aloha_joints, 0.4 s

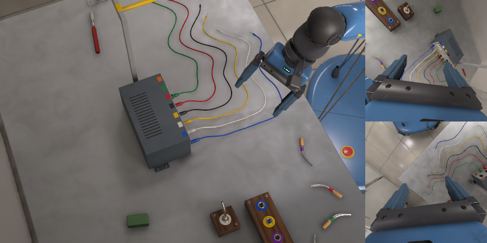R joints -29 28 87 0 -115 29, 519 37 286, 0 0 -100, 0 100 0, 94. L joints 34 -15 121 1 -72 -139, 398 430 215, 48 30 -83, 87 -32 38, 94. Torso joints 845. Base. Camera 383 1135 1360, 13 -47 -88, -98 -20 -4
[0.588, -0.260, 2.109, 0.012, -1.251, -2.426, 1.00, -0.512, 0.489, 1.522, -0.001, -2.010, 0.511, 1.00, 0.845, 0.000, 0.000, 0.000]

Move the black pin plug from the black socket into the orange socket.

[0.595, -0.259, 2.105, 0.017, -1.249, -2.432, 1.00, -0.516, 0.491, 1.519, -0.002, -2.009, 0.514, 1.00, 0.845, 0.001, -0.002, -0.001]
